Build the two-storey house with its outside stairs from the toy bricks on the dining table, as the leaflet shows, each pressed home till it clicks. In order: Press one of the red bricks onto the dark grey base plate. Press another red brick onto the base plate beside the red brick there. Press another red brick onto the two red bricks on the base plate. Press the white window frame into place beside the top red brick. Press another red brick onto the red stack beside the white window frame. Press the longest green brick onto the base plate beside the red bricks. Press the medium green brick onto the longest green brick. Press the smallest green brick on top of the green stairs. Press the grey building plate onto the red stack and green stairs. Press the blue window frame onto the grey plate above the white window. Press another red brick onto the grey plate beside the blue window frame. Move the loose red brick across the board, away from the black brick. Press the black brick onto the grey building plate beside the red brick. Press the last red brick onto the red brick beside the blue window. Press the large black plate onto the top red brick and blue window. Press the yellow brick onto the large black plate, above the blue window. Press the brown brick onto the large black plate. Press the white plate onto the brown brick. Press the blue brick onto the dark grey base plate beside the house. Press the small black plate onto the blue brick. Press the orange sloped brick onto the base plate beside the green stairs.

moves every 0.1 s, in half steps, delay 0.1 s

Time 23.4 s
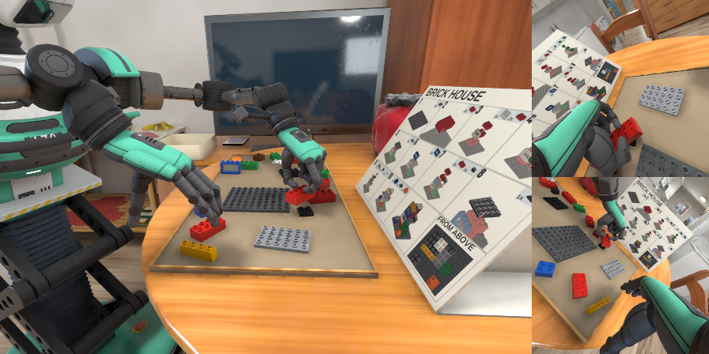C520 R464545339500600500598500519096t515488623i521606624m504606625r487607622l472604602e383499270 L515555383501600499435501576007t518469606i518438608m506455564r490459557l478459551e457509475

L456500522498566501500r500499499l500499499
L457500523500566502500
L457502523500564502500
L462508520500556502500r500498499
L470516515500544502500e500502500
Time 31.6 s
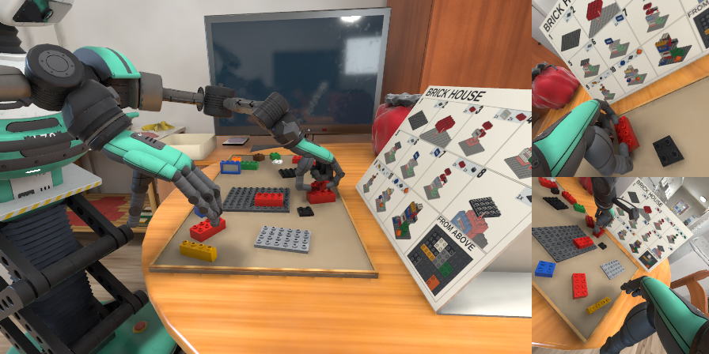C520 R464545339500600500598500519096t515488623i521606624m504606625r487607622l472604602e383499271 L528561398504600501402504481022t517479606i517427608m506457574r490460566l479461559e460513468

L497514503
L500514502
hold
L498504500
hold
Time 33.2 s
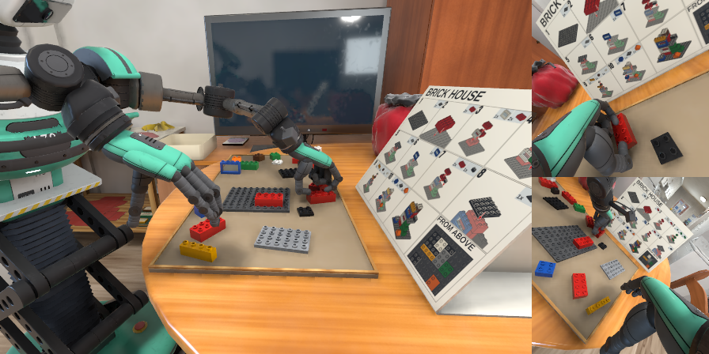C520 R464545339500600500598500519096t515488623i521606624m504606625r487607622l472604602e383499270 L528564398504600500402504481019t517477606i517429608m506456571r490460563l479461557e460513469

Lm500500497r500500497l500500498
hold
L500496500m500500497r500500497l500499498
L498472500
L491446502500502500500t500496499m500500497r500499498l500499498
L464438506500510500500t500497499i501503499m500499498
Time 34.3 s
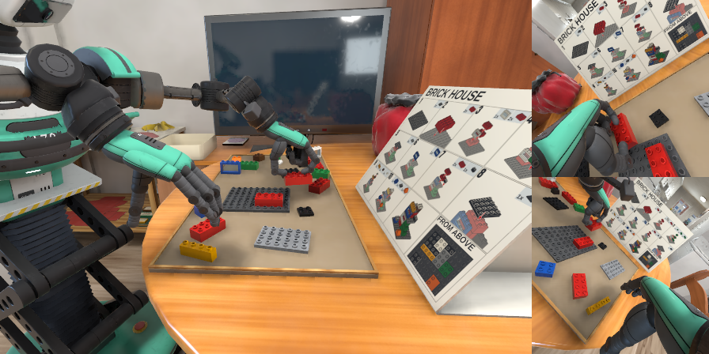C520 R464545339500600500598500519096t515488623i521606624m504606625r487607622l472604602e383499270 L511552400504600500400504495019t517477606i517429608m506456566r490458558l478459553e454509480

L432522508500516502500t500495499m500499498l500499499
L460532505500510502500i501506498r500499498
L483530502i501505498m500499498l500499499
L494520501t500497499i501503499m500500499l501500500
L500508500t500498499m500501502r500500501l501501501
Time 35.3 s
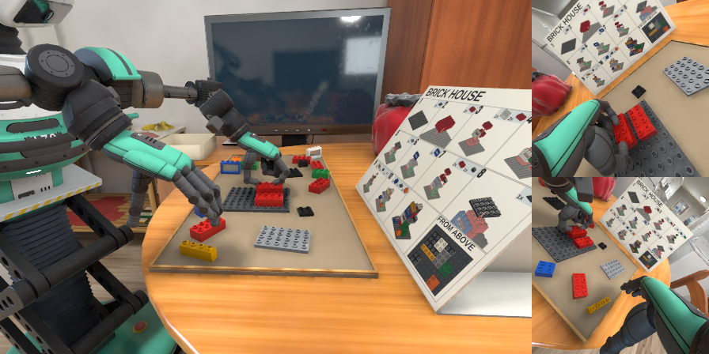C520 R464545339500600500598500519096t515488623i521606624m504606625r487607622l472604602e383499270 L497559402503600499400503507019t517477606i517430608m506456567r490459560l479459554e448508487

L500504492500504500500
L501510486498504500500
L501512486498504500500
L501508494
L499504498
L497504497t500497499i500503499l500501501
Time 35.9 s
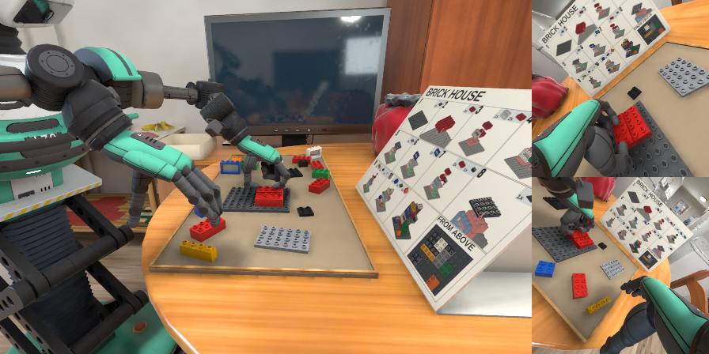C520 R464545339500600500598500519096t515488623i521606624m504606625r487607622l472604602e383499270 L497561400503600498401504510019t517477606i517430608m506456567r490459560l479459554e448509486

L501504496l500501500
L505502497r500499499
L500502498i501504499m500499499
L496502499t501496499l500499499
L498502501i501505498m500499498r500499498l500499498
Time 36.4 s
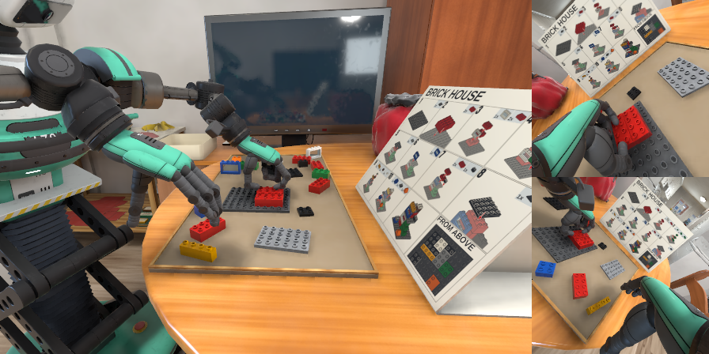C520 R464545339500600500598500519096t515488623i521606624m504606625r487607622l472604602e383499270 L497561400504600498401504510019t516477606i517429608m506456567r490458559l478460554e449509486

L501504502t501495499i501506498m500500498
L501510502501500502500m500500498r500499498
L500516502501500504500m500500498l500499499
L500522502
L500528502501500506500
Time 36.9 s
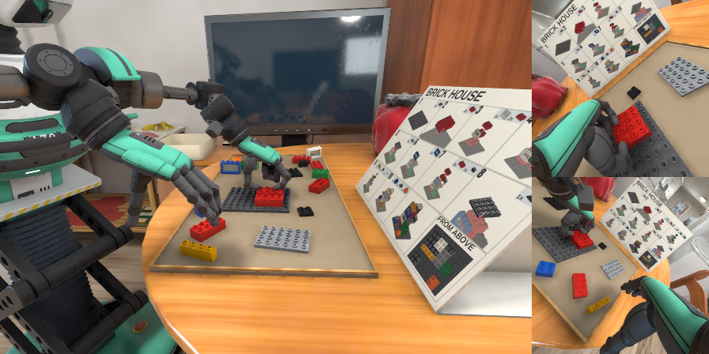C520 R463544339500600500598500519096t515488623i521606624m504606625r487607622l472604602e383499270 L497561400503600498401503510019t516477606i517429607m506455564r490457557l478459552e449510486

L500534502
L501540502502500507500
L500536502502500507500
hold
hold
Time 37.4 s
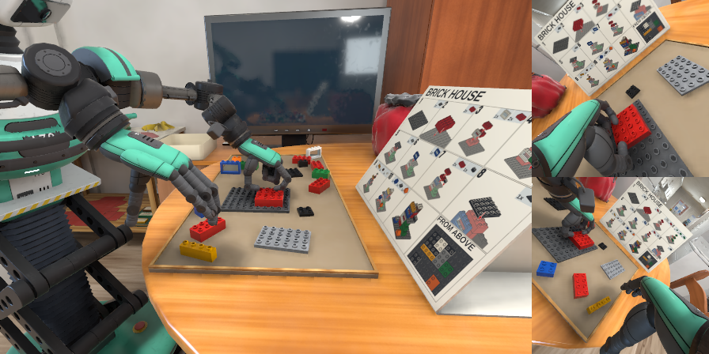C520 R463544339501600500598500519096t515488623i521606624m504606625r487607622l472604602e383499270 L497562400502600498401502510019t516477605i517429606m506455563r490457557l478458551e449510486

hold
hold
L498524501502500500500t500497500i500503500
L495514503501500496500t500500501i500501500
L495502503t500501500i500499500
L498492501t500503501i500499500
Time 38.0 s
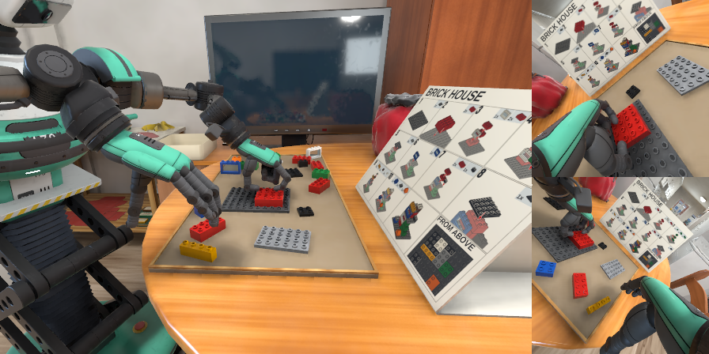C520 R463545339500600500598500519096t515488623i521606624m504606625r487607622l472604602e383499270 L497563400504600498401504510019t516476604i517428606m506455563r490457557l478458551e448510486

Lt500504501i500499500
hold
L498498501t500502500m500501505r500501502l500500502
Lt500502501i500499501m500500506r500503504l501502505
Lm500500506r500501503l500501503
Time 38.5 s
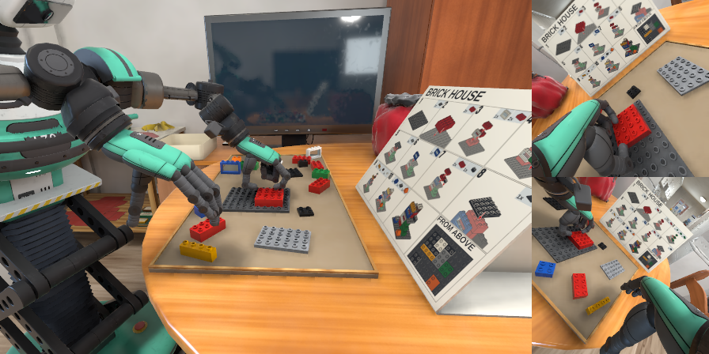C520 R464544339500600500598500519096t515488623i521606624m504606625r487607622l472604602e383499270 L497561400503600498401504510023t516480605i517427606m506456566r490458558l478458552e448510486

L500492500t500499501m500500507r500502507l501502506
L500480500t500497500i500504500m500501505r500501505l501501504
L511474513t501499500i500502500m500500504r500501505l501501504
L526480537500498500500t500498500i500502500m500500501r500500501l500500501
L545488562502496500500t501492498i501506498m500500498r500499498l500500498
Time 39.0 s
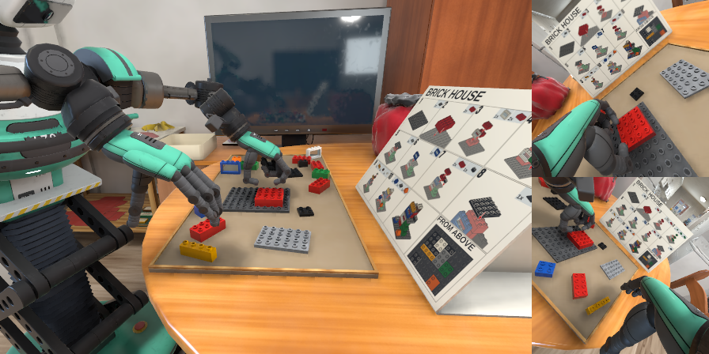C520 R464544339500600500598500519096t515488623i521606624m504606625r487607622l472604602e383499270 L498558402503600498401504510022t517479606i517428607m506456574r490460566l479461559e448509487

L556496582502496500500t500501500i500501500m500501500r500499500l501500500
L565502590500496502500t500501500i500498501m500500501r500500501l500500501
L566504592500494502500
L566502592500494500500
L566502592
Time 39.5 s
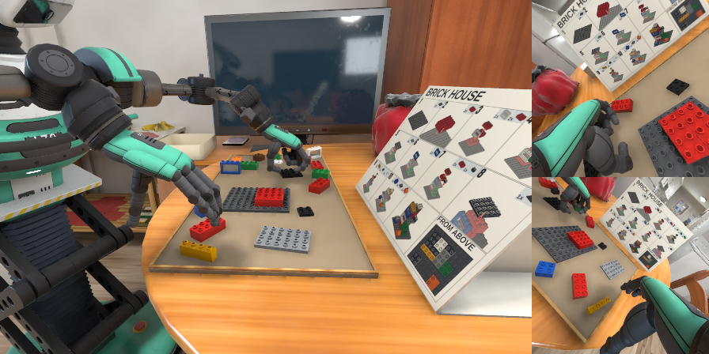C520 R464544339500600500598500519096t515488623i521606624m504606625r487607622l472604602e383499270 L513557422502600499400502505020t517478606i517428607m506456574r490460566l478461560e440505495

L566502594500496500500
L566502592502494500500
L564502592502494500500
L563502587500496500500
L557502580500496500500
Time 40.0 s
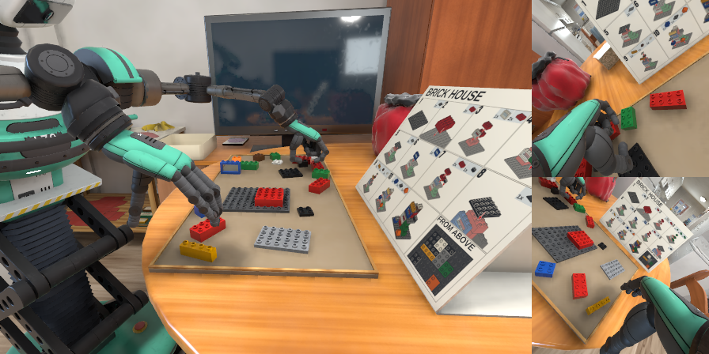C520 R464545339500600500598500519096t515488623i521606624m504606625r487607622l472604602e383499270 L530558446501600500400501502020t517478606i517428608m506456574r490460566l478461560e436503498

L544504564500496498500
L529508542
L514508520
L503508503
L499506498
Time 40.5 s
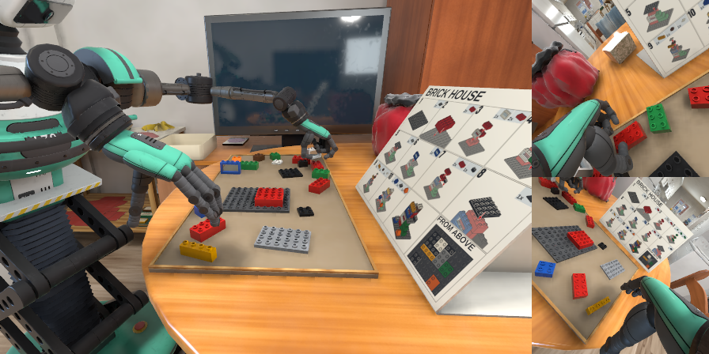C520 R464545339500600500598500519096t515488623i521606624m504606625r487607622l472604602e383499270 L538559457502600500400502500020t517478606i517428608m506456574r490460566l478461560e437504497

L499504498
L500502500
hold
hold
L498500500
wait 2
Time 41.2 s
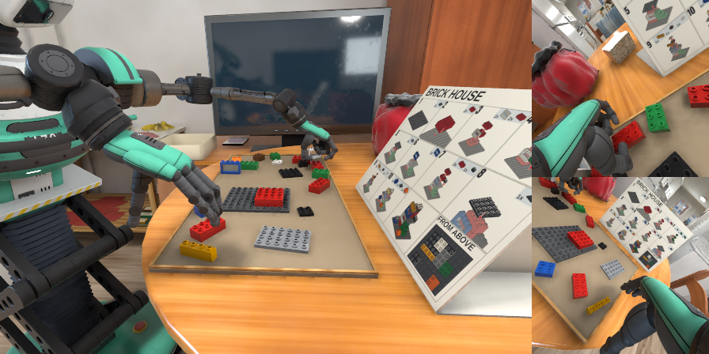C520 R464545339500600500598500519096t515488623i521606624m504606625r487607622l472604602e383499270 L538561457502600500400502500020t517478606i517428608m506456574r490460566l478461560e437504497

L498506501t500498500i500503500
L496514501501498502500t501496500i500505500
L496516501i500505500
L498514500t501497500i501505500
Li500505500
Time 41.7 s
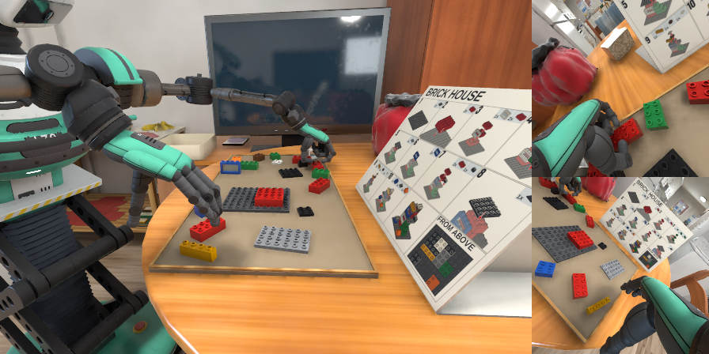C520 R464545339500600500598500519096t515488623i521606624m504606625r487607622l472604602e383499270 L537563457501600501400501499015t517475606i517433608m506456574r490460566l478461560e438505497

Lt500498500i501505500
Lt500497500i501505500
Lt500497500i500499500
Lt500496500i500498500
Lt500500499i500502500
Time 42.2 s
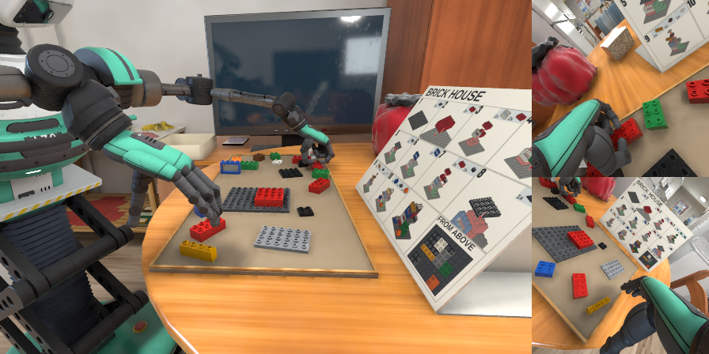C520 R464545339500600500598500519096t515488623i521606624m504606625r487607622l472604602e383499270 L537564457501600501400501499008t517470606i518438607m506456574r490460566l478461560e438505497

Lt500498499i500505499m500500498r500500498l501500498
Lt501497498i501507498m500500497r500500497
Li501505498m500500497l501500497
L499482498500502500500t501496498m500500497r500500497
L497450495500504500500m500500497r500500497l501500497
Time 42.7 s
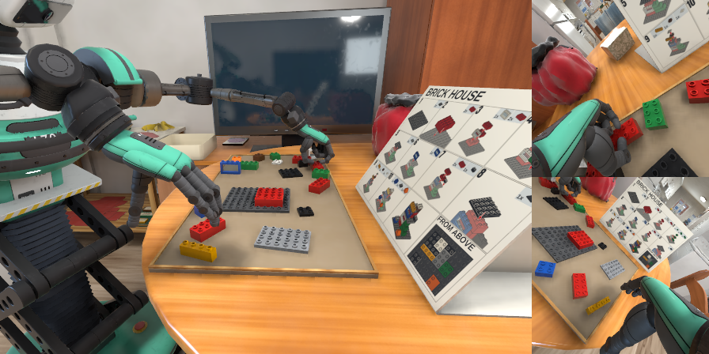C520 R464545339500600500598500519096t515488623i521606624m504606625r487607622l472604602e383499270 L537563457501600501400501499007t518470606i518438608m506456571r490460563l479461557e438505497

L487428476500516500500t500497498i501506497m500500497r500500497
L470432447500536500500
L457454424500554500500m500500497r500500497l500500498
L450476416500562500500
L449492414498564501500m500500497l500500498
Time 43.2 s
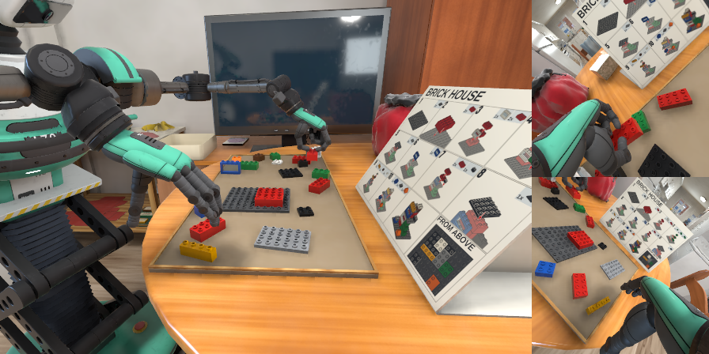C520 R464545339500600500598500519096t515488623i521606624m504606625r487607622l472604602e383499270 L531550446502600501403501526007t518470606i518438608m506456567r491460559l479461554e436502498

L449498412498564501500m500500497r499499498l500499498
L449500412498564501500
L449502412498566500500
L449500412498566500500m500499499r500498499l500499499
L449500412498564501500
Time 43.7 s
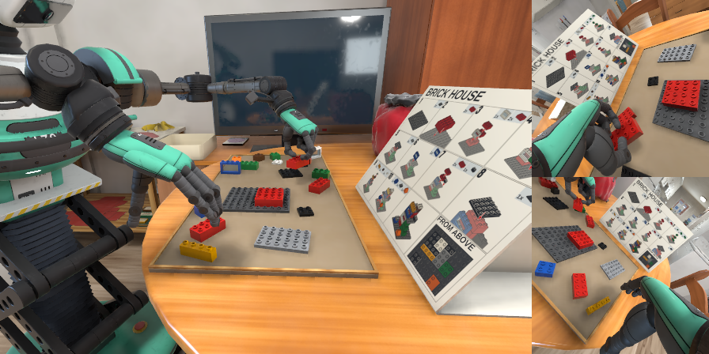C520 R464545339500600500598500519096t515488623i521606624m504606625r487607622l472604602e383499270 L518550424502600500432502574007t518469606i518438608m506456563r490459556l479460551e437503497

L448500409498564501500
L447500411498564501500e540514464
L449500412500564502500e543514459
L451500414500562500500
L456510426500554502500t499498498i501505497r500499500l500499500
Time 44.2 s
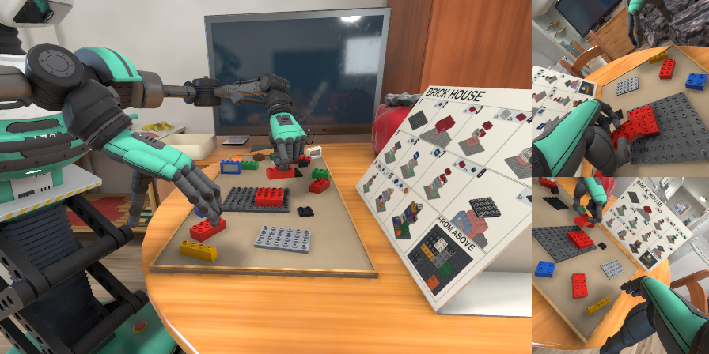C520 R464545339500600500598500519096t515488623i521606624m504606625r487607622l472604602e383499270 L506549404501600498476502597008t518469606i518438608m506455563r490458556l478459551e446507489

L467514443498542501500t499500499i501504498m500500501r500499501l500500501
L479520466498526501500i501503498m500500502r500500502l501500502
L489516485m500501503r500501503l501501502
L497512497500502500500m500501503l501501502
L500506500i500502499
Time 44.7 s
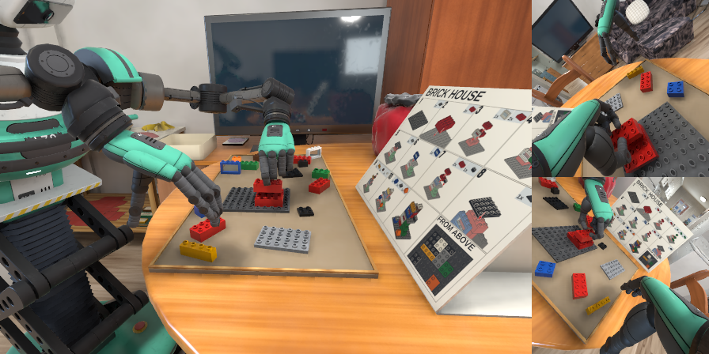C520 R464545339500600500598500519096t515488623i521606624m504606625r487607622l472604602e383499270 L499553391500600498508502600008t517470606i519438608m506456565r490458558l479459552e452511481

L500504500m500500502r500500501l500500501
L500502500l500500501
hold
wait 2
L500504498502502499500
L500508498505502497500
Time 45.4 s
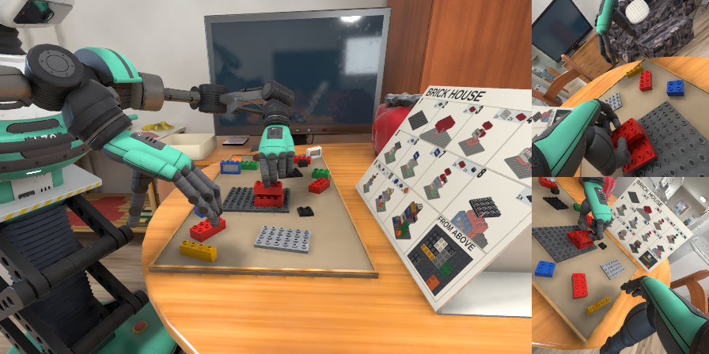C520 R464545339500600500598500519096t515488623i521606624m504606625r487607622l472604602e383499270 L499554391500600498508502600008t517470606i518438607m506456568r490458560l479460554e452512481

L500510498
L501508502502500499500
L501506504
L503502505
L499502504i500503499
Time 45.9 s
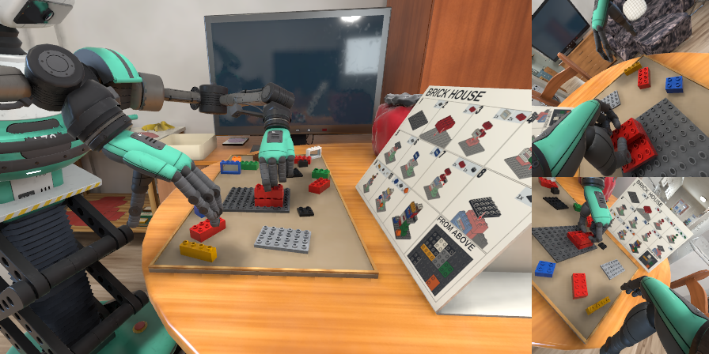C520 R464545339500600500598500519096t515488623i521606624m504606625r487607622l472604602e383499270 L499556391501600500509500600008t517470606i518438607m506456568r490458560l479460554e453512480

L495502503m500500499
L498502501t500498499i501504499r499500499l500500499
L502502500t500497499m500500498r499500498
Li501505498m500500497r500499497l500499498
L499504498t500497498i501506498
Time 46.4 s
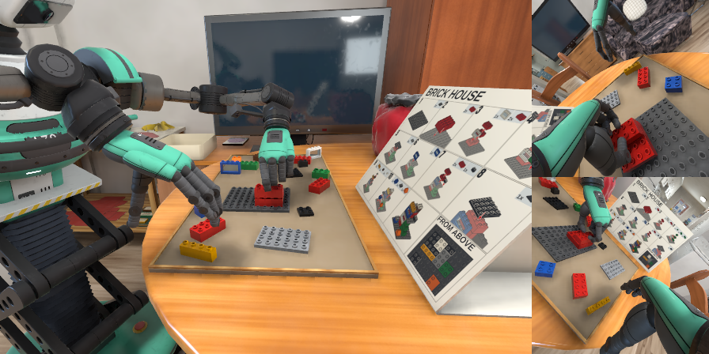C520 R464545339500600500598500519096t515488623i521606624m504606625r487607622l472604602e383499270 L500556392501600500508500600008t517470606i518438608m506456566r490458559l478460554e453512481

L499514498502500500500m500499498r500499498l500499498
L499522498
L499532498504500501500m500499499
L499538498
L499536498
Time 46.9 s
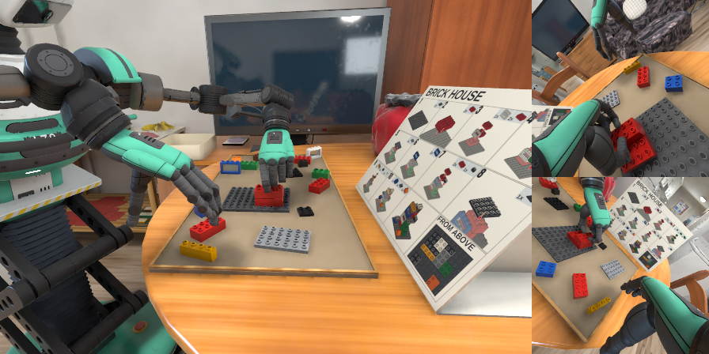C520 R463544339500600500598500519096t515488623i521606624m504606625r487607622l472604602e383499270 L499557392502600501508499600008t518470606i518438607m506455563r490457556l478458551e453513480

hold
hold
L499538498508502502500
L499542496512502501500
L499544496516500500500
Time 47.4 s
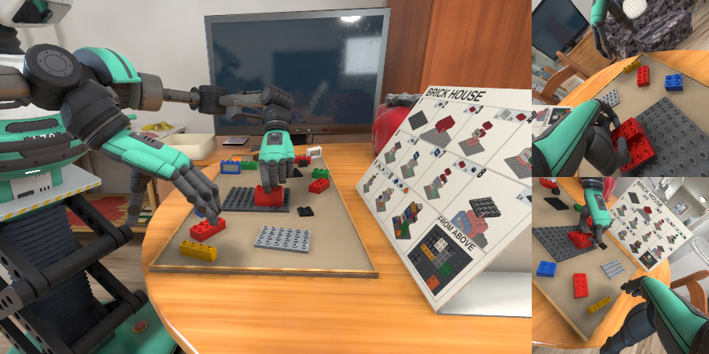C520 R463544339500600500598500519096t515488623i521606624m504606625r487607622l472604602e383499270 L500558392502600502508498600009t518470605i519438606m506455563r490457556l478458551e453513480

L497542495514500501500
L499542498505500503500
L498542500493502504500
L498542501487502503500
L498542501489502503500
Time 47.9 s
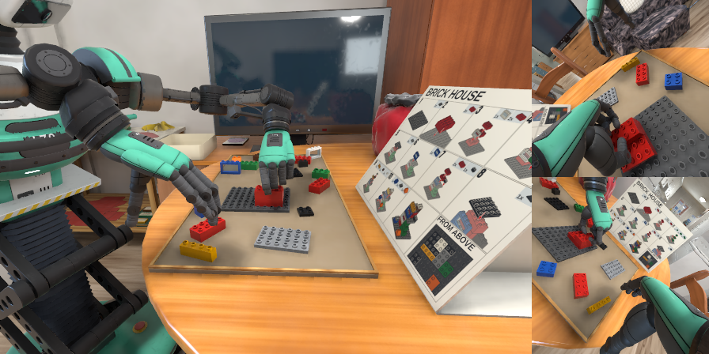C520 R463544339500600500598500519096t515488623i521606624m504606625r487607622l472604602e383500270 L500558391502600504508495600009t517470605i519438604m506455563r490457556l478458551e454513479

L499542498501500502500
L499542496514500503500
L499542496514500501500
hold
hold
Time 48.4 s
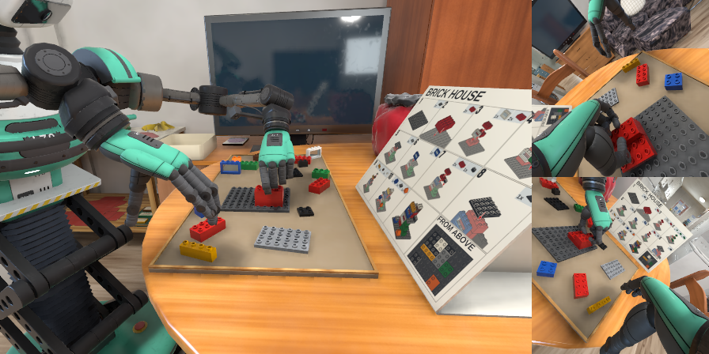C520 R463544339501600500598500519096t515488623i521606624m504606625r487607622l472604602e383499270 L500558391503600504508496600008t517470605i519438605m506455563r490457556l478458551e454513479

L498528500497502503500t500497499i500504501
L498516500493502504500t500499500i500501501e494498509
L498504500t500501500i500500499
L499494498498500501500t500502500i500499499
L499490498t500503501i500498500
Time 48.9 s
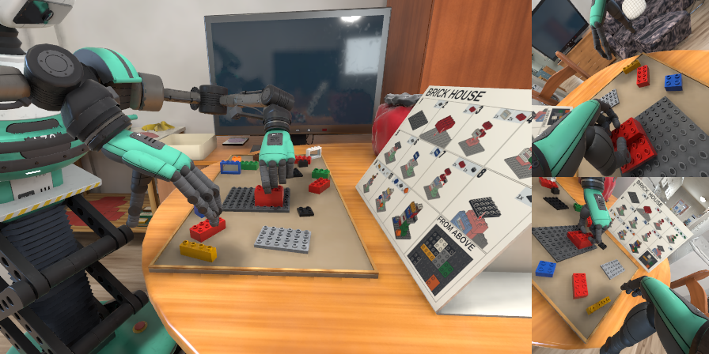C520 R464545339500600500598500519096t515488623i521606624m504606625r487607622l472604602e383499270 L500558391502600501509499600008t517470605i519438605m506455563r490457556l478458551e453512480

Lt500503501i500497501
Lt499505500i499495501m500501502r500501501l500501501
Lt500506500i499494502m500501505r500500503l500500503
Li499495502m500502507r500501504l500501504
Lt500503500m500501507
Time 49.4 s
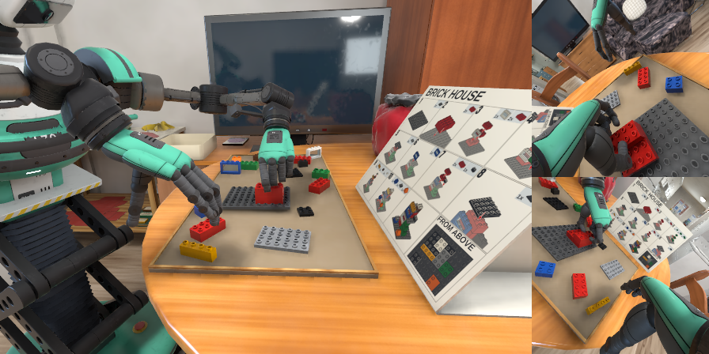C520 R464544339500600500598500519096t515488623i521606624m504606625r487607622l472604602e383499270 L499556391502600501509499600018t516477606i518432606m506456565r490458557l478459552e453512480

Lt500502500i499497501m500500505r500503504l501502505
Lt500503500i499497501m500499504r500502504l501502503
Lr500502503l501501503
L500498500i500499500m500500501r500500502
L500496500t501500499r500500502
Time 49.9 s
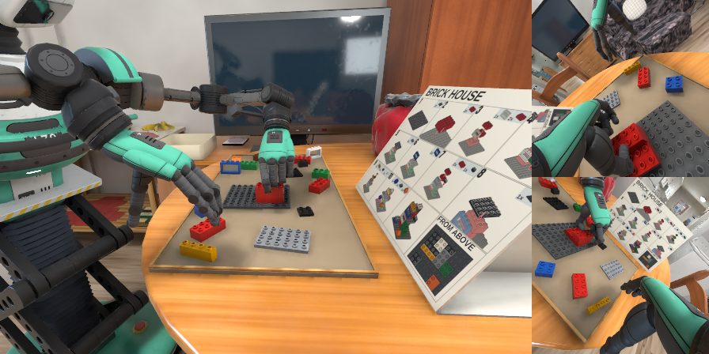C520 R464544339500600500598500519096t515488623i521606624m504606625r487607622l472604602e383499270 L499557391501600501509499600025t516482607i517427608m506456574r490460564l478461558e453512480

L500492500t501499499l500500501
L498490500r500499501
L498492500t501499500
Lt501499500
hold
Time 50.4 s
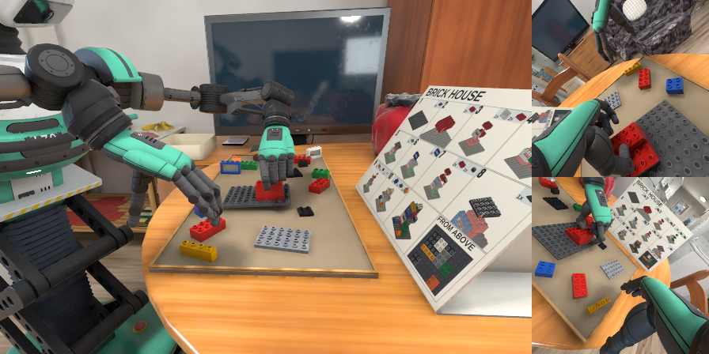C520 R464544339500600500598500519096t515488623i521606624m504606625r487607622l472604602e383499270 L499555391501600501509499600024t517481606i517427608m506456574r490460566l478461560e453512480

Lt500499500
Lt499499500
hold
L500506500t498499500
L500510500
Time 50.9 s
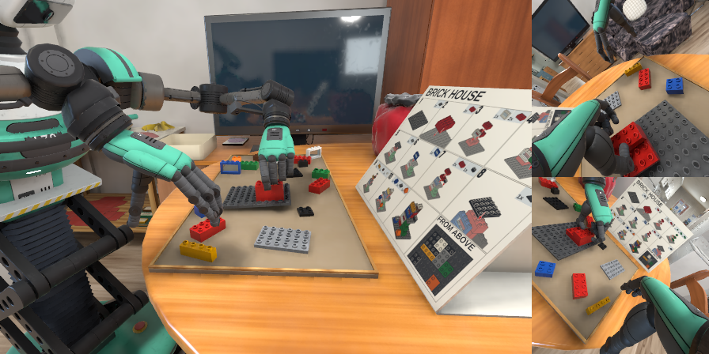C520 R464545339500600500598500519096t515488623i521606624m504606625r487607622l472604602e383499270 L499555391501600501509499600023t518480606i517427608m506456574r490460566l478461560e453512480

L500512500
L500512500
L498510501
L500508502500496500500
L502506500500484500500
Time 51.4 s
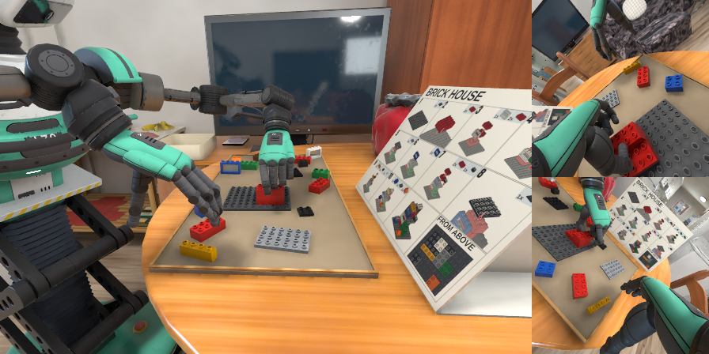C520 R464545339500600500598500519096t515488623i521606624m504606625r487607622l472604602e383499270 L500558391501600501509499600022t516479606i517427608m506456574r490460566l478461560e453513480

L506504501500472500500
L506504501500466500500
L505504503500464500500t501500501
L505504503500464500500
L505502503500468500500t502501501
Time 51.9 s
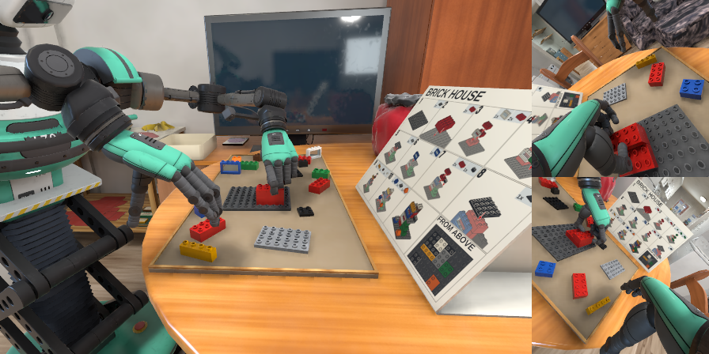C520 R464545339500600500598500519096t515488623i521606624m504606625r487607622l472604602e383499270 L501558391501600501487499599021t515478606i517427608m506456574r490460566l478461560e451512483

L503500505500478500500
L499496504500488500500t502502501
hold
Lt501502501
L500498500498500500500
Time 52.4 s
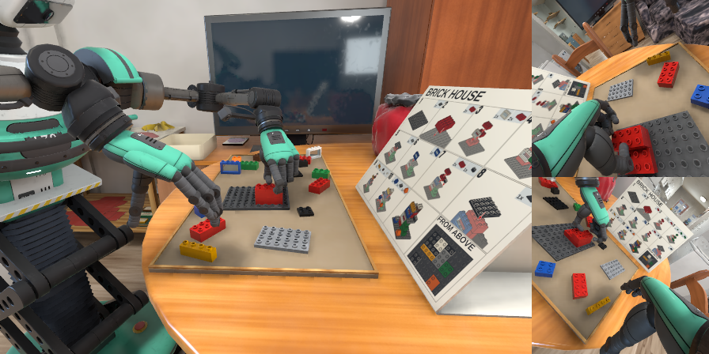C520 R464545339500600500598500519096t515488623i521606624m504606625r487607622l472604602e383499270 L501557392501600502471499596022t517479607i517427608m506456574r490460566l478461560e450511485

Lt500501500
Lt500501499
R501504521500496502500
R503508548499492504500
R504514575499488506500
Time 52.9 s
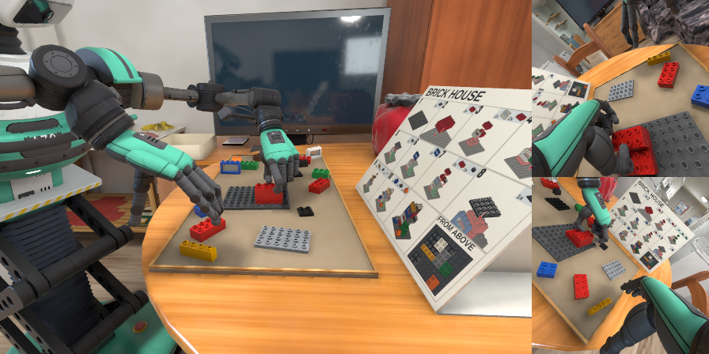C520 R464545342499600500598501521096t515488623i521606624m504606625r487607622l472604602e384499271 L501557392501600501471499596024t517481607i517427608m506456574r490460566l478461560e449511485

R506516592499488506500
R507518600498486508500
R506518602498484508500 Lt500499500
R507518600498484508500
R507518600499486506500
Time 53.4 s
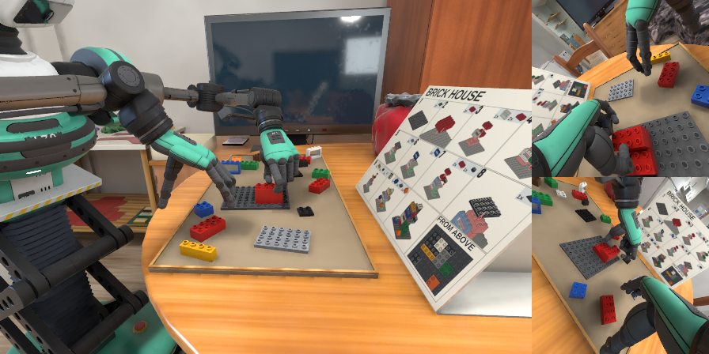C520 R465549365493600498594508533096t515488623i521606624m504606625r487607622l472604602e400500283 L501557392501600501471499596023t517480607i517427608m506456574r490460566l478461560e449511485

R505518598499486506500
R504520594497486505500 Lt500499499
R504524575497488505500
R502530552499492504500
R502528525
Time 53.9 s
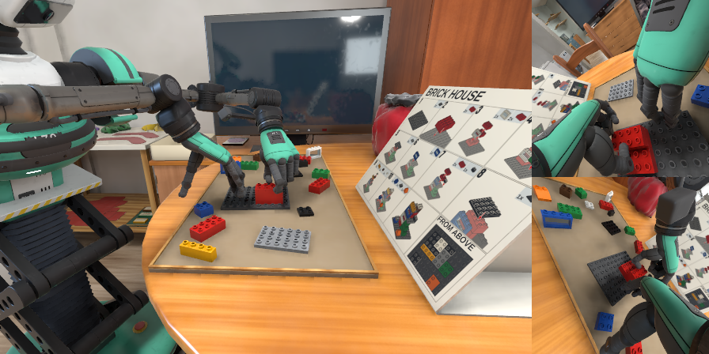C520 R467555387487599493589514543096t515488623i521606624m504606625r487607622l472604602e414502301 L501557392501600501471499596022t517479606i517427608m506456574r490460566l478461560e449511485

R500522508
R500516502
R498514500
R498512500
R499514498
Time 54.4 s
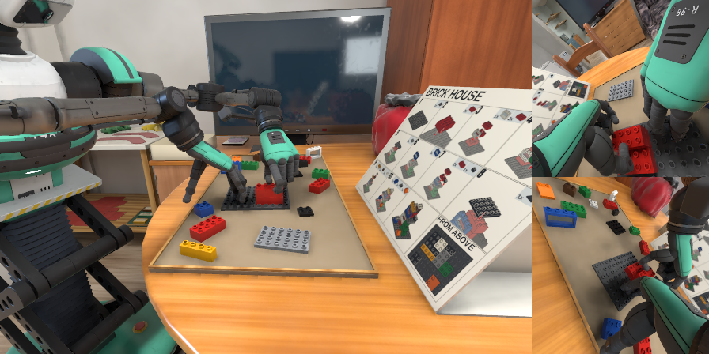C520 R467559389488599494589514544096t515488623i521606624m504606625r487607622l472604602e416504303 L501557392501600501471499596022t517479606i517427608m506456574r490460566l478461560e449511485

hold
Lt501500499
R498512500m500502501
hold
Rm500503501 Lt501501500
hold
R499516498496500509500m501504501
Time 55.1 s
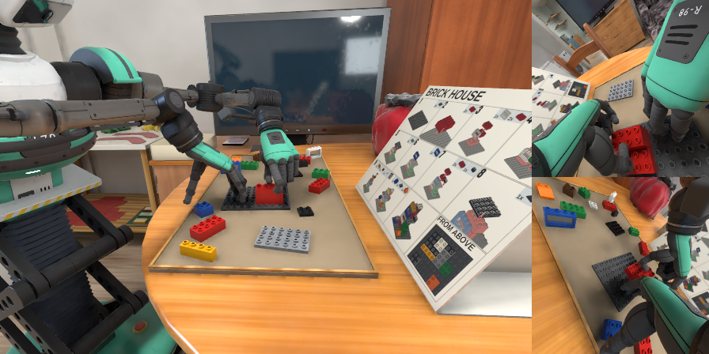C520 R467560389490599495589511544096t515488623i521606624m504605625r487607622l472604602e415505303 L501557392501600501471500596022t517479606i517427608m506456574r490460566l478461560e449511485

R499518498495500511500
R498518500495498511500 L500498502
Rm500505501 L499498504500502500500t502501499
L499498506500512500500
Rm501506501 L497496505500520500500
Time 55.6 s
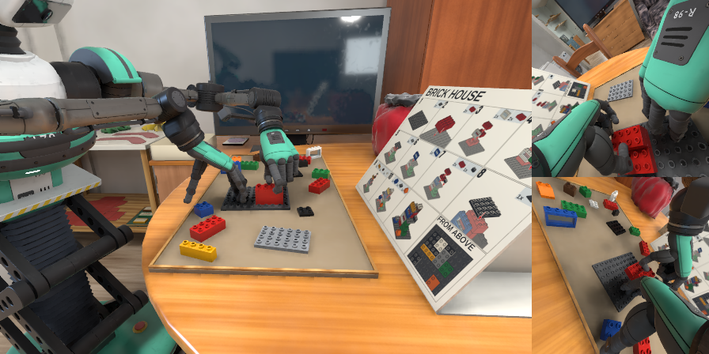C520 R467559389488599494589513544096t515488623i521606624m504604625r487607622l472604602e416504304 L501557392501600501472500596022t516479606i517427608m506456574r490460566l478461560e449511485

Rm501507501 L497498505500524500500t503501500
L499500506500518500500t499500500
R499520498m502507500 L502502507501500502500
L508498508501480502500
Rm502508500 L509496506500472500500
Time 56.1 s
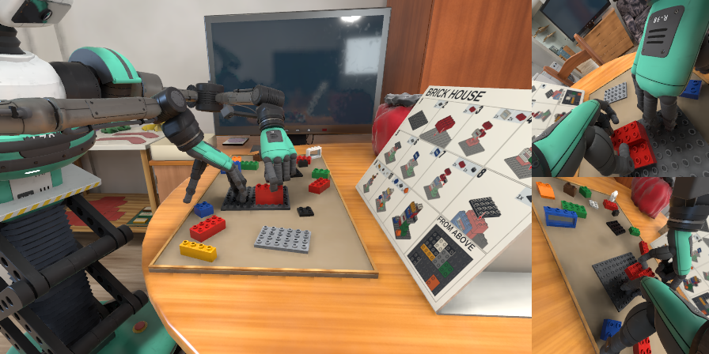C520 R467559389489599494589513544096t515488623i521606624m503605626r487607622l472604602e416504304 L500557394501600501484499599023t518480606i517427608m506456574r490460566l478461560e449511485

L507496506500474500500t499499501
L505500503500484500500e496488507
Rm502509500
hold
Rm502509499
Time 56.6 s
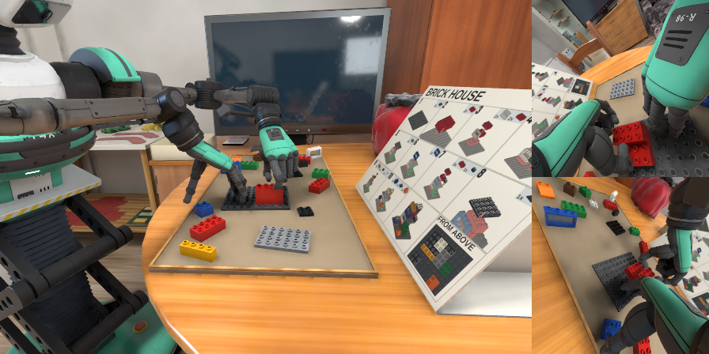C520 R467559389489599494589513544096t515488623i521606624m504605626r487607622l472604602e416505304 L501556394501600501468499595022t516479607i517427608m506456574r490460566l478461560e448509487

Rm501510499
hold
L504502501
L506504501
Rm501510499 L506504501
Rm501511499
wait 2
R498500483498502508500 L504490501t500496500i500503500
